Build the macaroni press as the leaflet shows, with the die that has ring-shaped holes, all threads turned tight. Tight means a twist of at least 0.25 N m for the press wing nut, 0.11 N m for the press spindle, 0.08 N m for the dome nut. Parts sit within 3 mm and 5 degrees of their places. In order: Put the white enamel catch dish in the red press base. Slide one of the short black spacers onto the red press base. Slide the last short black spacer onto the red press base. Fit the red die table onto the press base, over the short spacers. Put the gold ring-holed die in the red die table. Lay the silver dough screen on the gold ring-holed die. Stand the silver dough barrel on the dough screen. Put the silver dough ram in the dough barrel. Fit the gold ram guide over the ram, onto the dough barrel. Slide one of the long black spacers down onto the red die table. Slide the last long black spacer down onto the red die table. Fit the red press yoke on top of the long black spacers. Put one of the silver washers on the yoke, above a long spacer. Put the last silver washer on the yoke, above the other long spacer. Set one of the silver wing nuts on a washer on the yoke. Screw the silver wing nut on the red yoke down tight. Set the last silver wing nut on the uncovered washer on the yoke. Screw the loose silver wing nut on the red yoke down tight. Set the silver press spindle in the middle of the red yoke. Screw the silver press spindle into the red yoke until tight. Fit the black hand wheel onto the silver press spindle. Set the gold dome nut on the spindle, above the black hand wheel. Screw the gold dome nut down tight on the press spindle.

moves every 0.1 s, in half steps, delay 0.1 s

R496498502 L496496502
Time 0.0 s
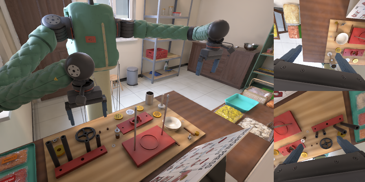C529 R459595356500600500410500457110e345589378 L599571427500600500410500457110e617531551

B500503499
B499510498
B498520496
B498530493
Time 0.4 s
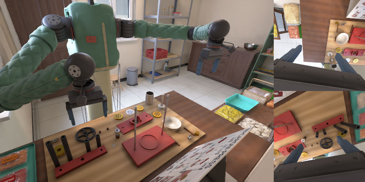C529 R461595358500600500409500458110e348589381 L601570427500600500409500457110e621531552

B497538491
B497544490
B496549490
B496552489
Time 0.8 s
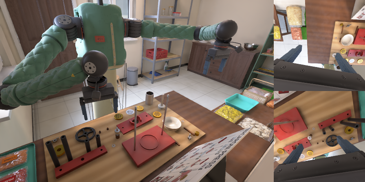C529 R472595366500600500408500460110e359589392 L615571431500600500408500460110e637531555

B496552489
B497551489
B497545490
B497540491
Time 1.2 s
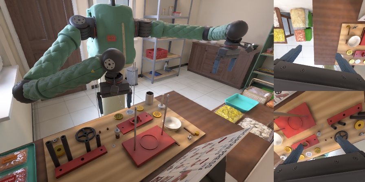C529 R485595374500600500407500463110e372589404 L630571435500600500407500463110e656531558

B497531494
B498522496
B499511498
hold
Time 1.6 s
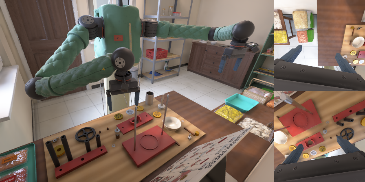C529 R491595379500600500407500464110e378589410 L637571437500600500407500464110e664531559

hold
hold
hold
hold
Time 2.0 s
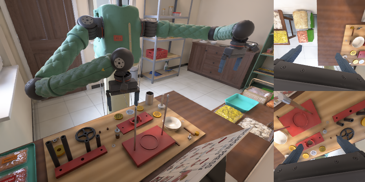C529 R491595378500600500407500464110e379589410 L636570437500600500407500464110e664531560

hold
hold
hold
hold
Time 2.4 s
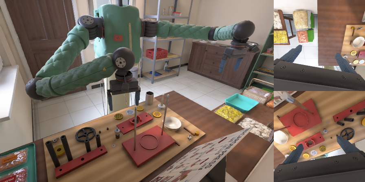C529 R491595378500600500407500464110e379589410 L637571437500600500407500464110e664531560

hold
R513496518500502500500e513488489 L488506503500516500500
R534496537500504500500e519472480 L479518503500530500500
R554496556500506500500e527456469 L476524501500538500500
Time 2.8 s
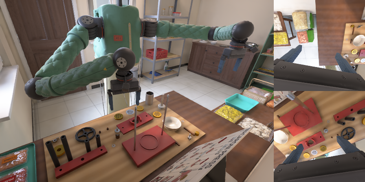C529 R494595382500600500406500466110e380586408 L635573438500600500403500474110e664532560

R565498569500508500500e534440461 L476522501500538500497
R569498573499510498500e542428458 L474520502500538500500
R573500573499510498500e551424458 L472520502500538500497
R578510564502510499500e565426460 L474522502501536502500
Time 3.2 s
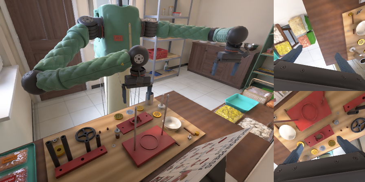C529 R509595396499600499404499472110e387572399 L630578437500600501400500502106e664533559

R586522554502510499500e573430462 L474522502501538502500
R587536533501510497500e583470478 L474522502500538500500
R589548519501510497500e590508492 L473522500500538500500
R585556505502510499500 L474522502502536499500
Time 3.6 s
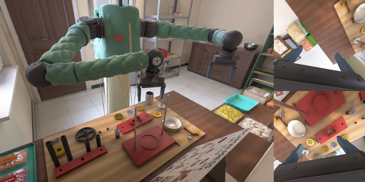C529 R528603404499600500402499479110e403564394 L625584437499600501405499530106e664535557

R582558496499510498500 L474520502502538499497
R578562491499508498500 L474520502500538500500
R580566490499508498500 L472520502500538500500
R578566491499510498500 L474520502500538500500
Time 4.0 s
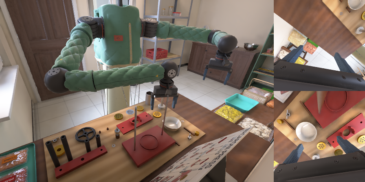C529 R546617402499600500401500486110e420571396 L620589438500600502416499555103e664537555

R572566492499508498500 L476522501500538500500
R547562492499506498500 L476522501500536500500
R521552497e530522512 L474522502501536502497
R504530498 L472522502501538502500
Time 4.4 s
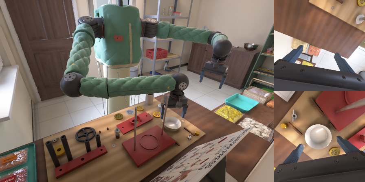C529 R557630401499600501400500490110e430577399 L616594437500600503435498576100e663539553

L472522502500538500500e497508479
R496498502 L474522502500538500500
L476520501500538500500
L476522501500538500500
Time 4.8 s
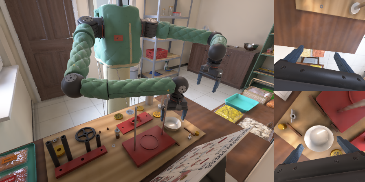C529 R557632401500600500400500490110e430577399 L611600438500600503459498591100e663541551

L476522501500536500497
R498496501 L474522502500538500500
L474522502500538500496
L474522502500538500500
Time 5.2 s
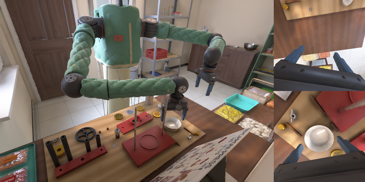C529 R557632401500600500400500490110e430577399 L606605438501600503485497599096e662543549

L476522501500536500500
L476522501500536500500
L474522502502538499500e495510476
L474522502503538501500e495510476
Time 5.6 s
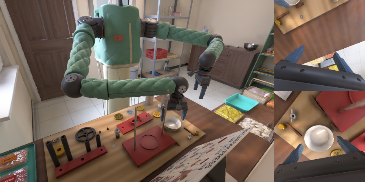C529 R557631401500600500400500490110e430577399 L601611438502600503513497599096e661545546

L474520502501538502497e496508478
L477522502500538500500
L476522501500538500500
L474522502500536500500
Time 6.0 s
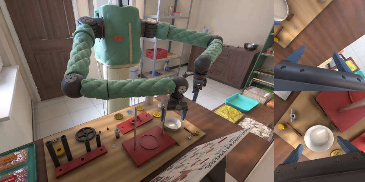C529 R557631401500600500400500490110e430577399 L596616437502600503540496592093e661547543

L474522502500536500500
L474522502500538500500
L476522501500538500497
L476526501500538500500
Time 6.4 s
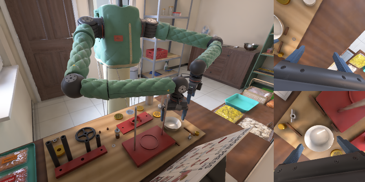C529 R557631401500600500400500490110e430577399 L592621438503600503563496577090e660549540

L479532502500538500500
L483540502500532500500
L489542501500526500500
L494526501500516500500
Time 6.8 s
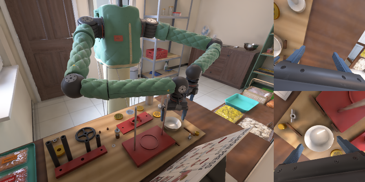C529 R557631401500600500400500490110e430577399 L588630437503600502580496560090e659553537

L496508502
hold
hold
hold
hold
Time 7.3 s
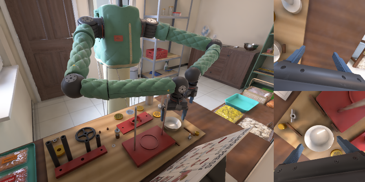C529 R557631401500600500400500490110e430577399 L588631437503600502582496558090e658553537

R496496502 L496494502
R496494502 L496492502
hold
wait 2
R498512501
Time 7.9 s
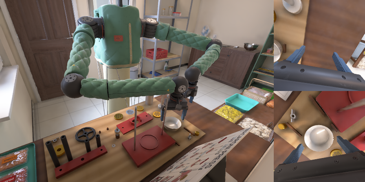C529 R557631401500600500400500490110e430577399 L588631438503600502582496558090e658553537

R500524500
R500528500500502500500
R500522500
R498520501
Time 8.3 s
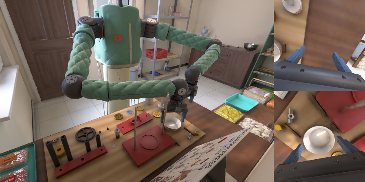C529 R557636400500600500400500491110e430580400 L588631438503600502582496558090e658553537

R496516502
hold
hold
R498496501
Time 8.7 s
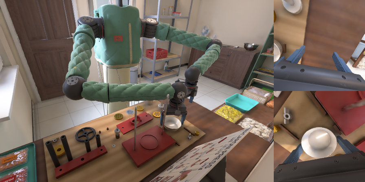C529 R557639401500600500400500491110e430581401 L588631438503600502582496558090e658553537

R498498501500500500460
R498498501500500500460
R498496501500500500460
R498496501500500500460
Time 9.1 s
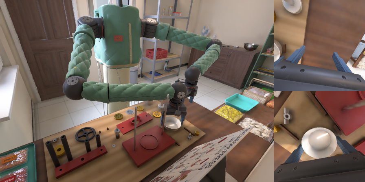C529 R557639401500600500400500491103e430581401 L588631438503600502582496558090e658553537

R498496501500500500490
R496496502500500500490
R496496502499500498490
hold
hold
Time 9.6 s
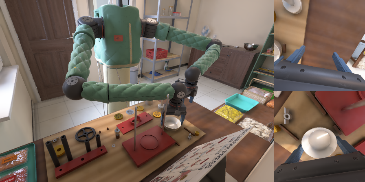C529 R557639401500600500400500491102e430581401 L588631438503600502582496558090e658553537

hold
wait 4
R498472501
R498446501e512474492
R494418496
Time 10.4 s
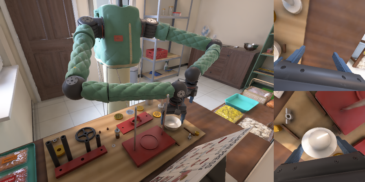C529 R557634400501600500400501491102e430579400 L588631438503600502582496558090e658553537

R488402495
R484392490
R484392490e505452482
R486390489e506446481
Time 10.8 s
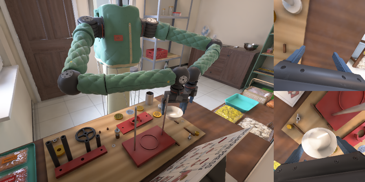C529 R554613398501600500400501491102e428569396 L588631438503600502582496558090e658553537

R485390487
R483388488
R483388488500502500500e502426481
R483390488e501406479
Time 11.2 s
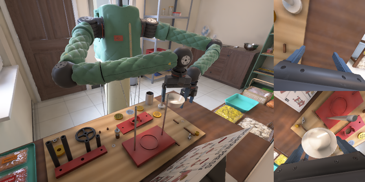C529 R552591396501600500400500492102e427556392 L588631438503600502582496558090e658553537

R482388486e495394480
R472396480e486400485
R462406467e478428491
R445422451500502500500e462452494
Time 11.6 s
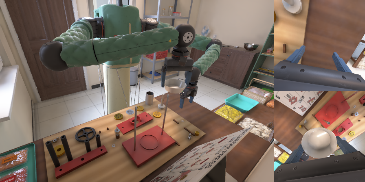C529 R547569391501600500400501492102e421536389 L588631438503600502582496558090e658552537

R431448440
R422474431
R421492429
R427522438
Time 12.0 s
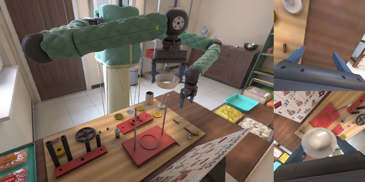C529 R532563377501600500400501493102e407533388 L588631437503600502582496558090e658553537

R438544446
R457564461
R472580478500502500500e485538505
R485586492e494540505
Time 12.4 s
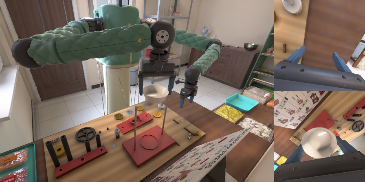C529 R522576368500600500400500493102e398539390 L588631438503600502581496558090e659553538

R493588499e503546505
R496590502e507548505
R498586501
R498586501
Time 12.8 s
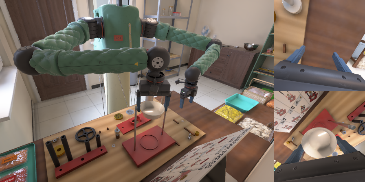C529 R521595367500600500400500494102e397547391 L588631438503600502582496558090e659553537

R497588504
R496584502
R498588501
R498588501e515558513
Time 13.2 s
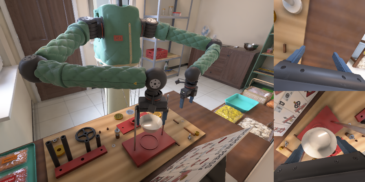C529 R521614367500600500400500494102e397557393 L588631438503600502582496558090e659553537

R496582502
R496564502
R496542502
R498520501
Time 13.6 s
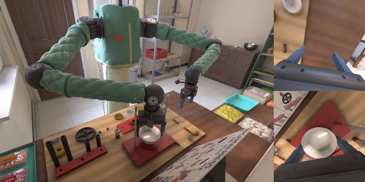C529 R521629368500600500400500494102e397565395 L588631437503600502582496558090e658553537

hold
hold
hold
R499508503
R499522503
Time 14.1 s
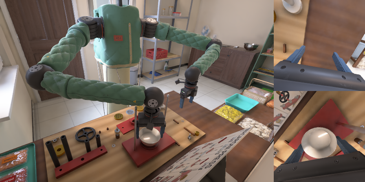C529 R521630367500600500400500494102e398566396 L588631438503600502582496558090e659553537

R499526503
R498518501
R498508501
hold
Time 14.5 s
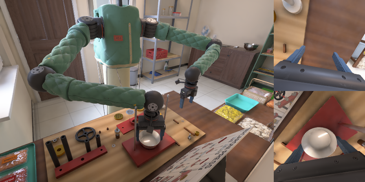C529 R522635368500600500400500494102e398568396 L588631438503600502582496558090e658553537

hold
R499500503500500500510
hold
hold
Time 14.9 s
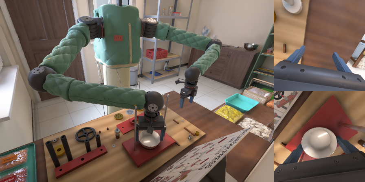C529 R522635368500600500400500494110e399569396 L588631438503600502582496558090e658553537

hold
R496496502
hold
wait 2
R498476501
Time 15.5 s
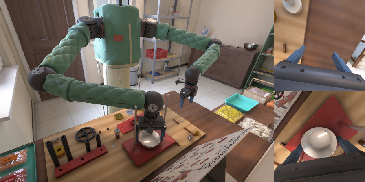C529 R522635368500600500400500494110e398569396 L588631438503600502582496558090e658553537

R498450501497500499494
R497426499493504499500e505466488
R492418497487506502483
R474428493479508502500
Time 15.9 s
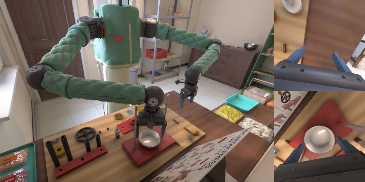C529 R522625368500600496400500495094e397562394 L588631438503600502582496558090e659553537

R452448492472512502488
R425472492469514504500
R408486489469514504489e434484510
R399494489468514502500e423486515
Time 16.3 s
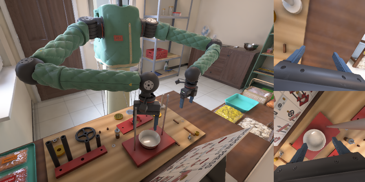C529 R510615366497597476400498504071e384557396 L588631438503600502582496558090e658553537

R397494490466514503488e425490519
R403496492469512504500e430494521
R400496491469514504490e434496523
R400498491469514504500e433498526
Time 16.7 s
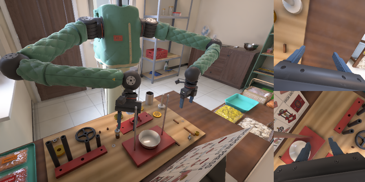C529 R489615363491589455401498514049e367554400 L588631438503600502582496558090e659553538

R401502493470512503493e432498529
R403510494475510503500e435504532
R409518495481508502500e440504532
R425522497487506502500
